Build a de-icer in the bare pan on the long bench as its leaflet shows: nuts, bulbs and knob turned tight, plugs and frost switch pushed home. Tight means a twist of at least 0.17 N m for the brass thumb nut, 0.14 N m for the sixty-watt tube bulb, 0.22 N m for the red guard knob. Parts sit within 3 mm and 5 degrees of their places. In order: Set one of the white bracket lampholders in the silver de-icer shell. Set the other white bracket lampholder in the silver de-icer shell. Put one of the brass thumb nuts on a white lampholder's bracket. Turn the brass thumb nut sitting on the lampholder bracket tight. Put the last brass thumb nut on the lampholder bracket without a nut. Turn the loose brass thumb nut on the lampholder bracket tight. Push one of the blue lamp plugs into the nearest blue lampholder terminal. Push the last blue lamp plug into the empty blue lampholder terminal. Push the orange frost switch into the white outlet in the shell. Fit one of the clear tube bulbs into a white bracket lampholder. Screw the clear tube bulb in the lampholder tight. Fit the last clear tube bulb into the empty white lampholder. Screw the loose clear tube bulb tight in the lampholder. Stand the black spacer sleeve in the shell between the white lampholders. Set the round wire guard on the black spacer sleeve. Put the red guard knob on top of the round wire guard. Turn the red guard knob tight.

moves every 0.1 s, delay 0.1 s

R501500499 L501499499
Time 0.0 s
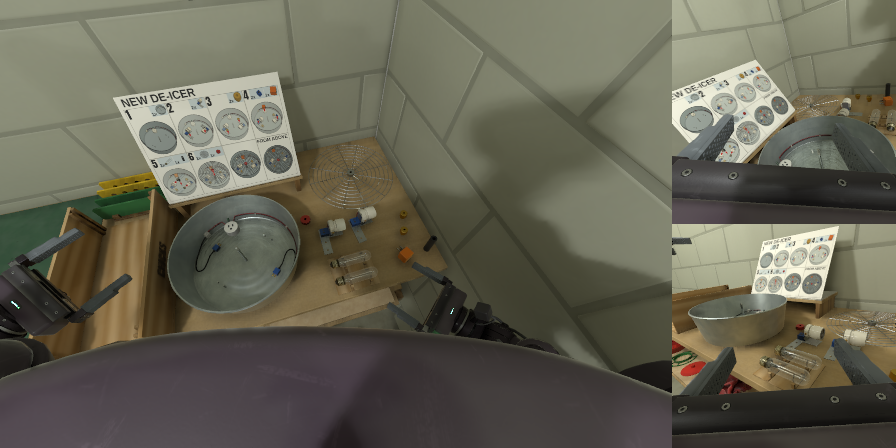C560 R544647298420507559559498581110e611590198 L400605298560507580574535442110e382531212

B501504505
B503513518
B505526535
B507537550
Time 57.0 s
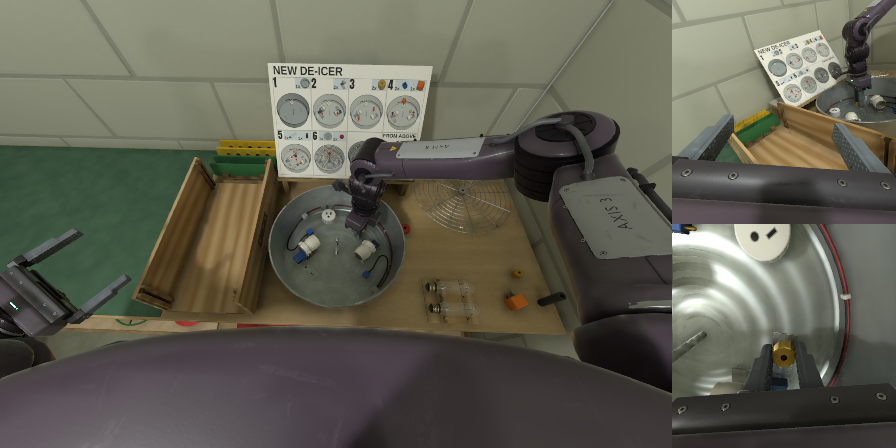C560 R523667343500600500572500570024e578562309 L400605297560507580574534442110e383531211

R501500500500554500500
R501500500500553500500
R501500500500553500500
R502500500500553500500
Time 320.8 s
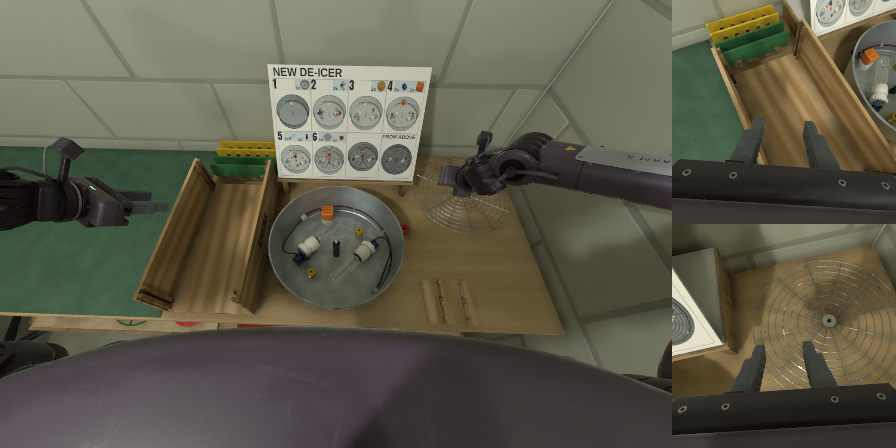C560 R591639373512578561598500481041e625547278 L408612331534577555585500448043e380525224

R541504518501506499500
R532509515501505499500
R522516510501504500500
R513523505502503500500
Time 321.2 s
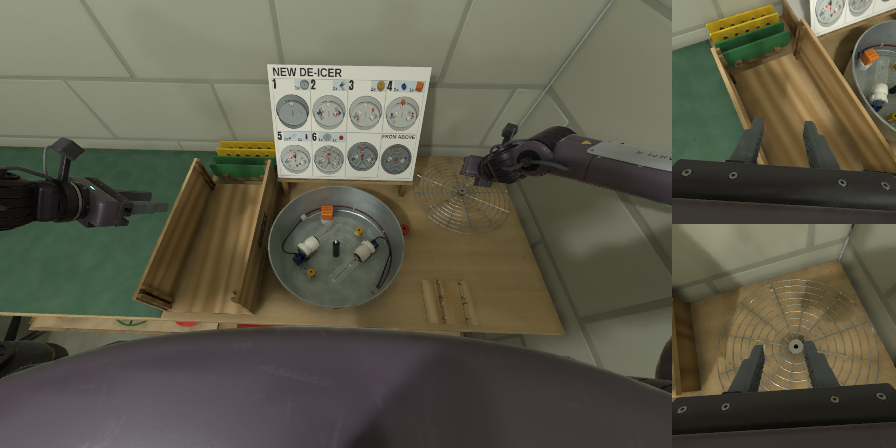C560 R607642381518578560596499472044e623550280 L408612331533577555585500448043e380525224

R507528501501502500500
R503530500501502500500
R501526499
R500521498501501500500
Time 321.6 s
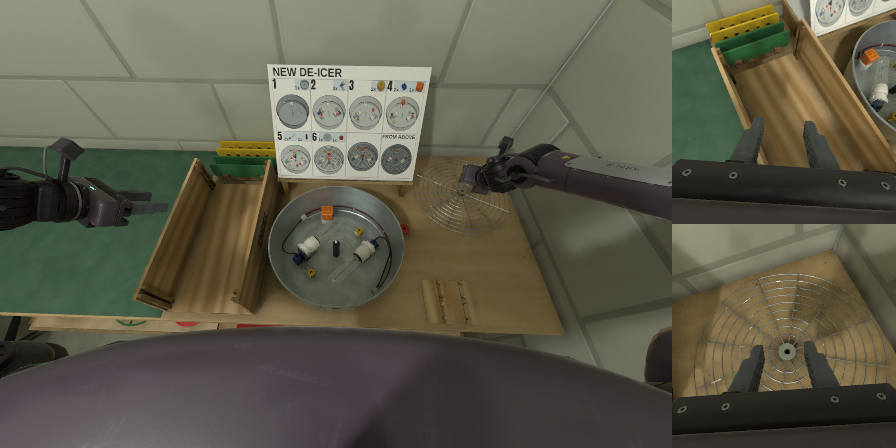C560 R610655382520577561595500469044e620556284 L408612331533577555585500448043e380525224

R500514498
R500509499
hold
hold
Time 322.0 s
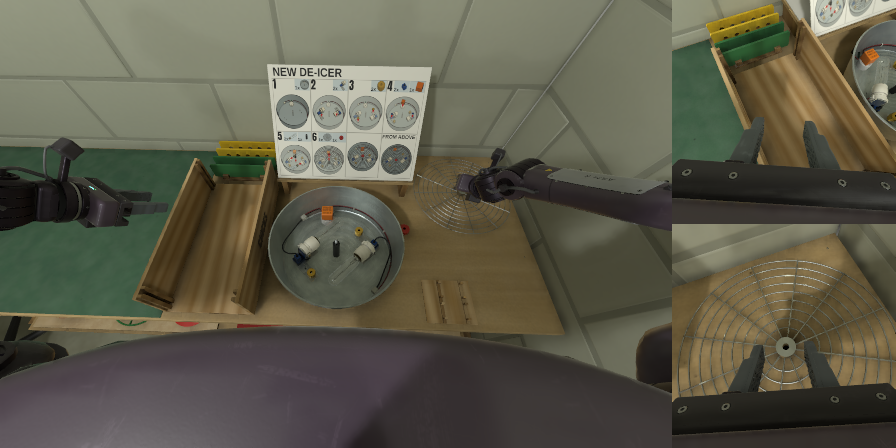C560 R610661382520577561595500469044e619559285 L408612331534577555585500448043e380525224

R500499498
hold
R501501500
R504510506500501500500
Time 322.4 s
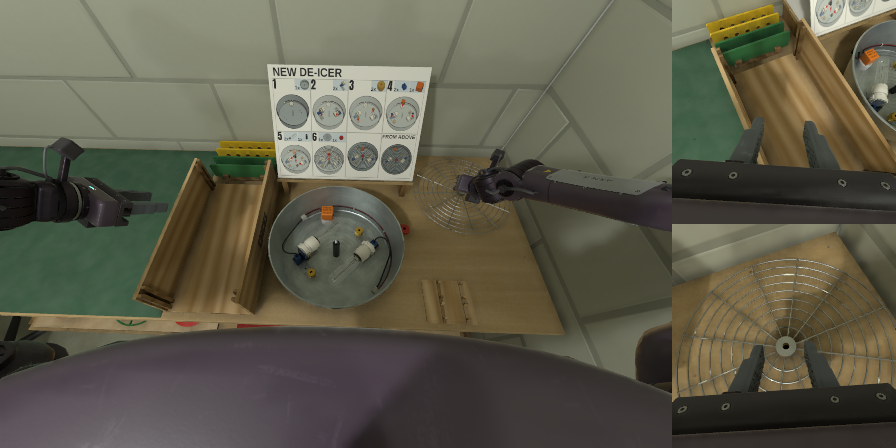C560 R610661382520576561595500469044e618559285 L408612331534577555585500448043e380525224

R505520512
R503520510
R502513505
R502506500
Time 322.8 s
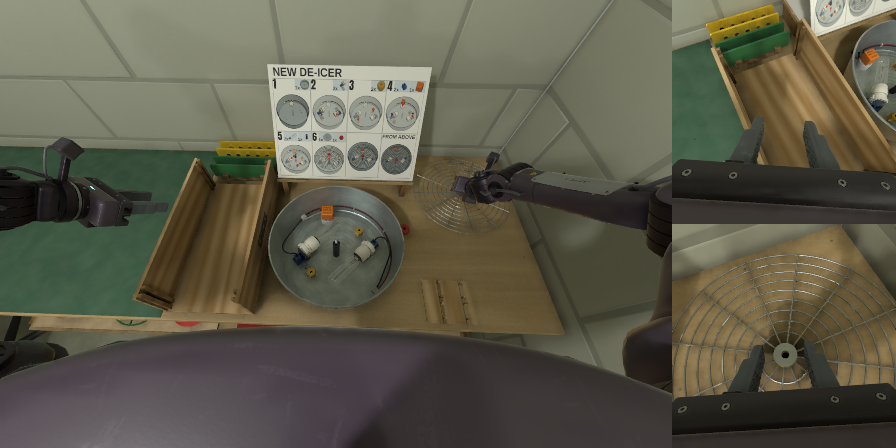C560 R612669386521577561595500468044e613565289 L408613331533577555585500448043e380525224

hold
R500499498
hold
hold
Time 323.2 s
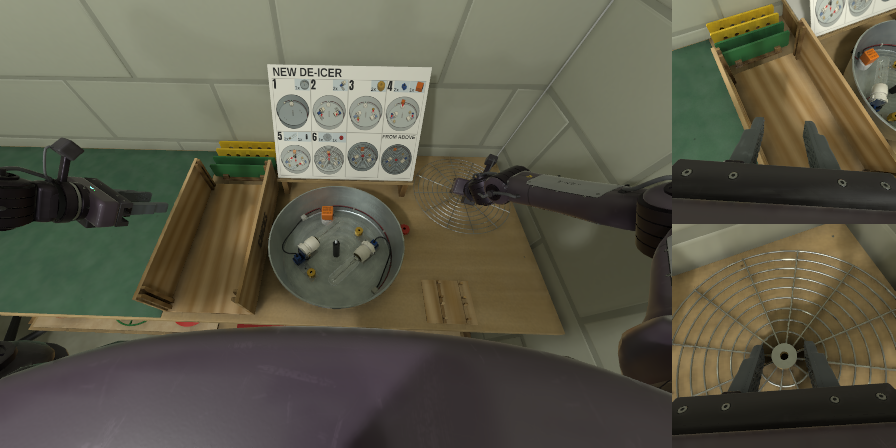C560 R612670387521577561595500468044e613565290 L408612331534577555585500448043e380525224

hold
R500499500
hold
hold
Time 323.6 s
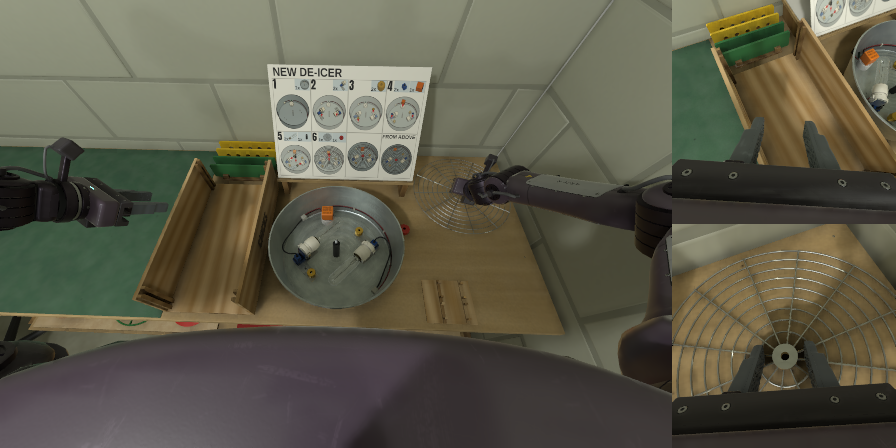C560 R612670387521577561595500468044e613565290 L408612331534577555585500448043e380525224

hold
R500500499500500500460
R500499499500500500460
R500499499500500500460
hold
R501499499500500500469
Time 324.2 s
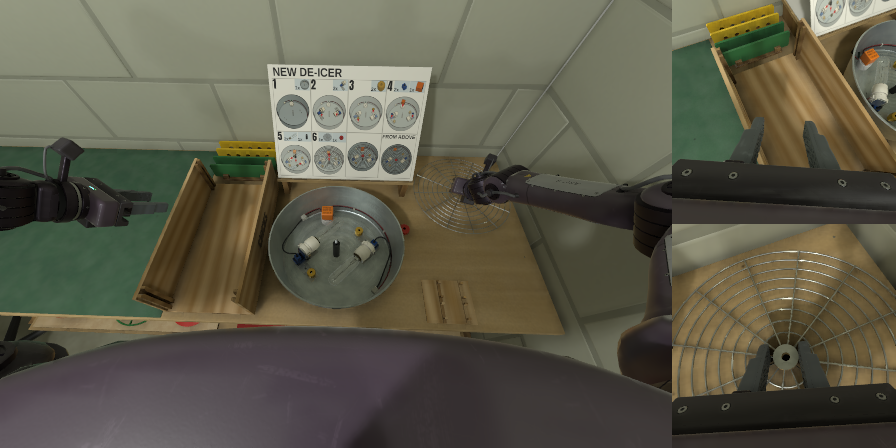C560 R612670387521577561595500468026e613565290 L408612331534577555585500448043e380525224

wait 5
R500499498
hold
hold
hold
R498481499
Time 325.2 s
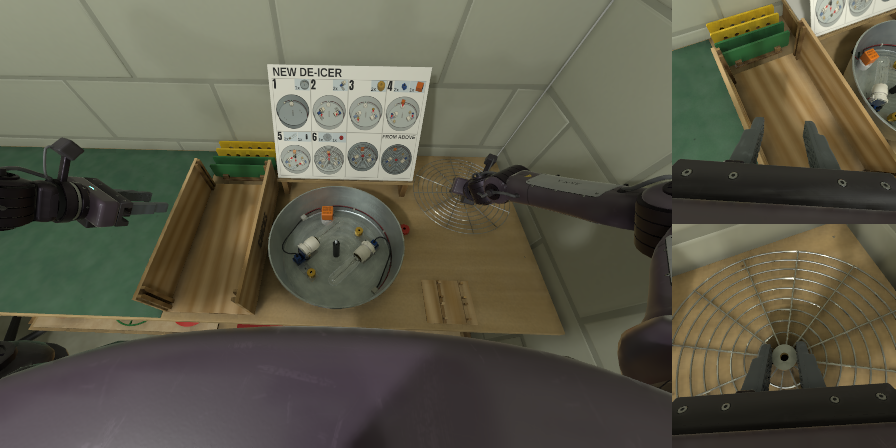C560 R612670387521577561595500468026e613565289 L408612331534577555585500448043e380525224

R495462499
R496451499500499500500
R498449495
R500455488500499500500
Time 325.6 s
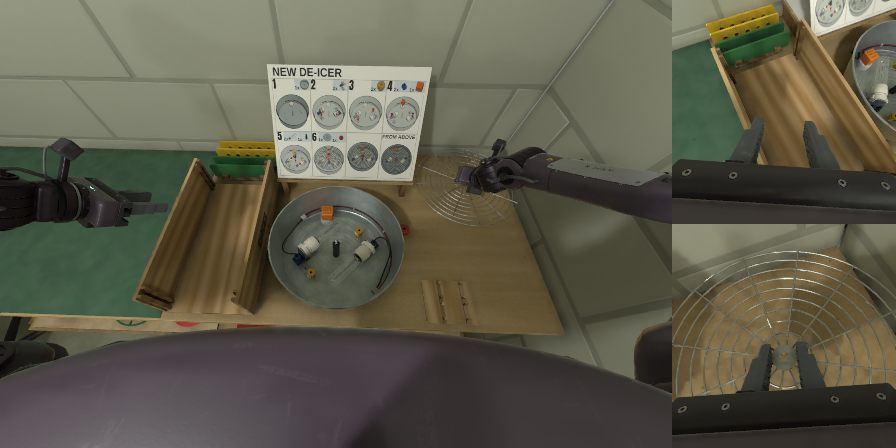C560 R610652386520577561595500469026e619555284 L408612331534577555585500448043e380525224

R500465480500498500500
R500476470500497500500
R500484461500497500500
R500492453500496501500
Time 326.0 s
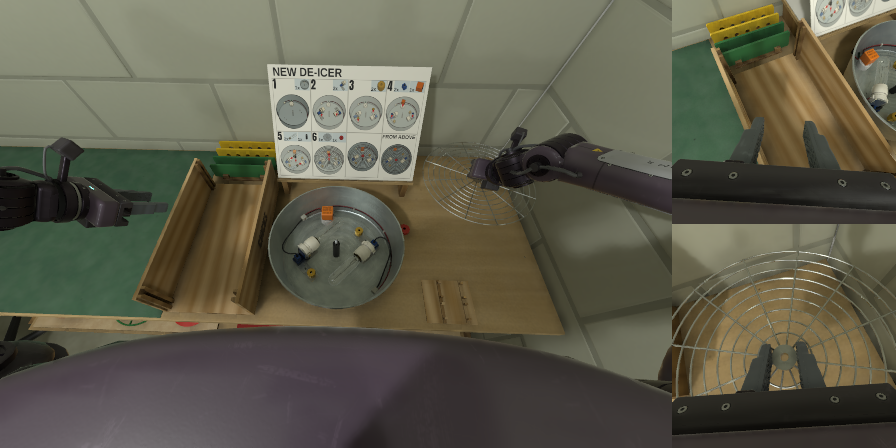C560 R610641373518577561596499473026e629550270 L408612331534577555585500447043e380525224

R499496449500496501500
R498498447500496500500
R497499447499495500500
R496500449499495500500
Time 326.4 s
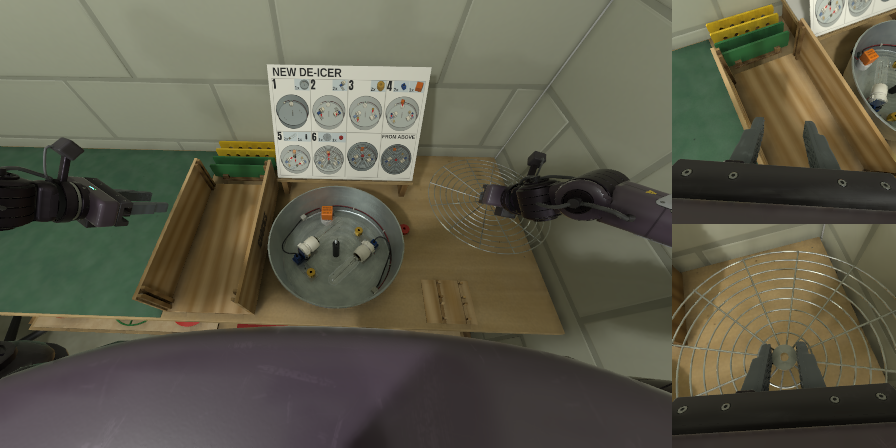C560 R609640351513578561598500479026e636551248 L408612331534577555585500447043e380525224

R494499452500496500500
R488499458500496501500
R482500464500495501500
R475499472500495500500
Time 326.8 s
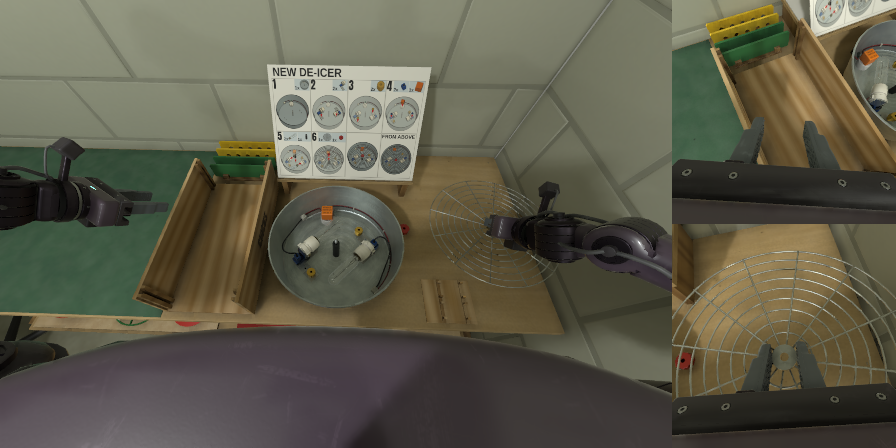C560 R604640332508578562599500486026e636553230 L408612332534577555585500448043e380525225

R469499477500496500500
R463500484500496500500
R458499490500495500500
R452499495500495500500
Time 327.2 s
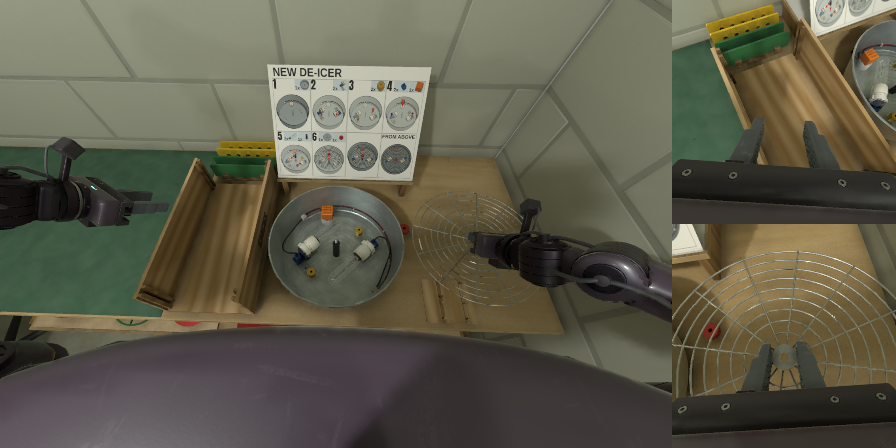C560 R588640325505578562600500493026e636552231 L408612332533577555585500448043e380525225

R448499499500495501500
R447499500500495501500
R447499501500495500500
R446499500500495500500
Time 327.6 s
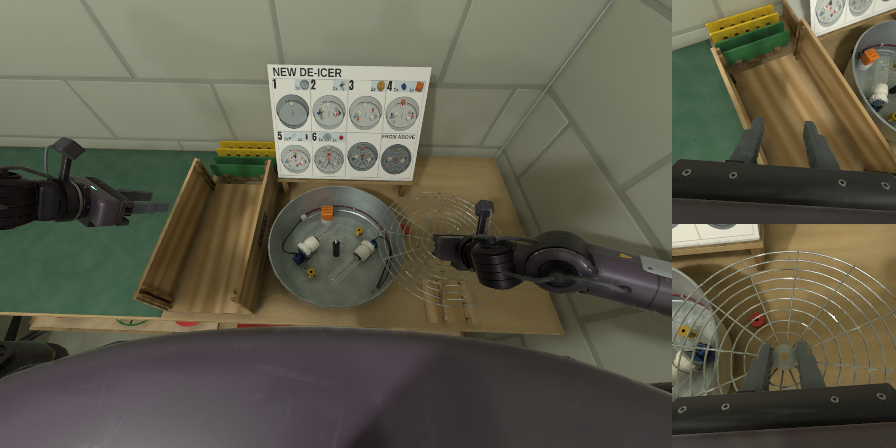C560 R565640325500578562600500500026e634554254 L408612332533577555585500448043e380525225

R446498500500495500500e473508570
R447499501500495500500e465511569
R448499501501495500500e456516562
R447499500501496501500e448518557
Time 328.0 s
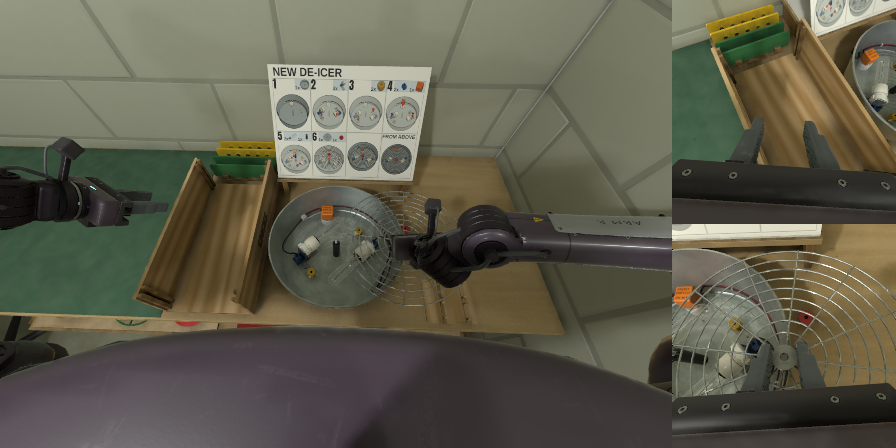C560 R541640325495578563600500508026e620560284 L408612331533577555585500448043e380525224

R447498500501496501500e442518550
R447498500501495500500e441519541 Le498498504
R449498500500496500500e441510532
R455498500500496500500e447495527
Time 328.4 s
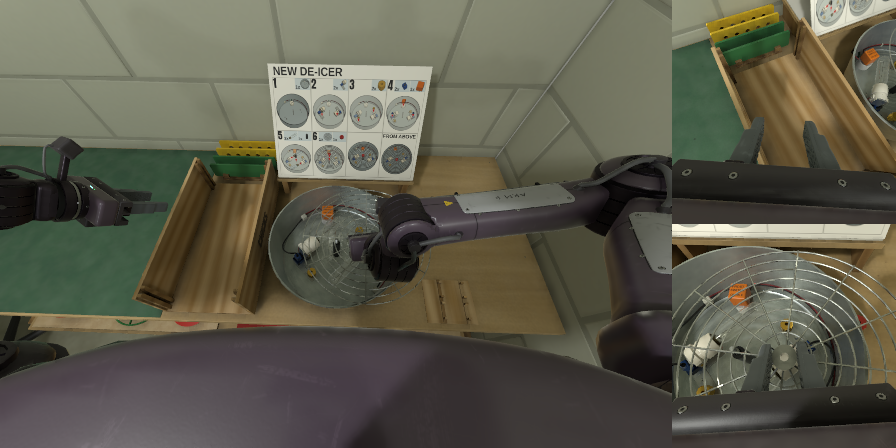C560 R518640326491577563599500514026e594567302 L408612331533577555585500448043e381524224

R464498499501497500500e454485522
R476499498501498501500e467485512
R487499498e482491506
R496498499500499500500e493496502
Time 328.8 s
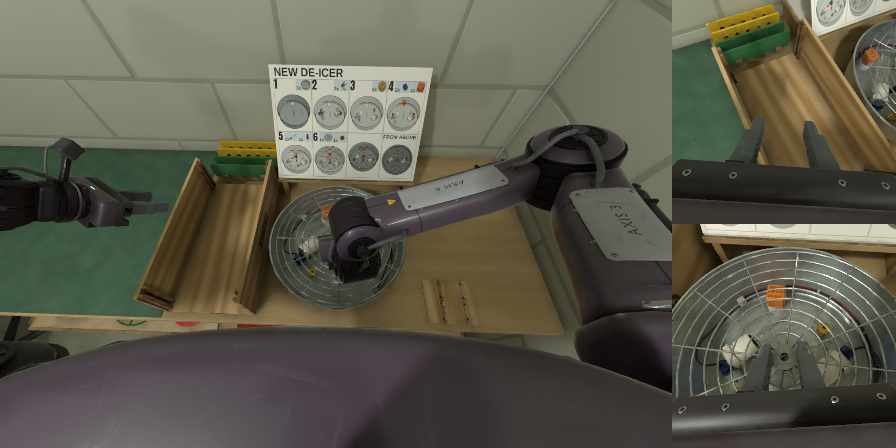C560 R506640326489577563598500517026e580562309 L408613331534577555585500448043e381524224

R500498499e498498501
hold
hold
R500507504
